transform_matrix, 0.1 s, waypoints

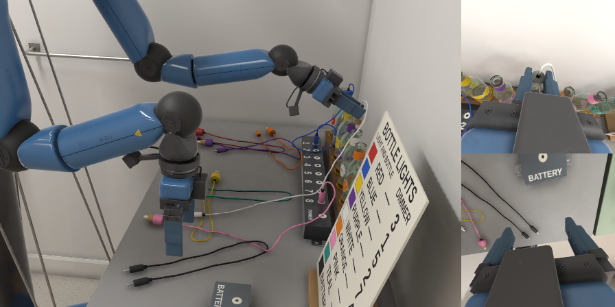R 420 -251 158, 0 0 -100, 0 -100 0, 94. L 767 208 245, 86 0 -50, 0 -100 0, 23. Base. Camera 582 -996 675, -9 90 -43, 99 12 3
right matrix: 1.000 0.001 0.001 0.420 0.001 -1.000 0.004 -0.251 0.001 -0.004 -1.000 0.158; gripper: 0.094
left matrix: 0.502 0.004 0.865 0.767 0.003 -1.000 0.003 0.208 0.865 0.002 -0.502 0.245; gripper: 0.023
base: 0.000 0.000 0.000

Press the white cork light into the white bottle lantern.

right matrix: 1.000 0.000 0.001 0.420 0.000 -1.000 0.000 -0.251 0.001 0.000 -1.000 0.157
left matrix: 0.494 0.004 0.869 0.768 0.004 -1.000 0.002 0.208 0.869 0.002 -0.494 0.230; gripper: 0.000
base: 0.000 0.001 -0.001
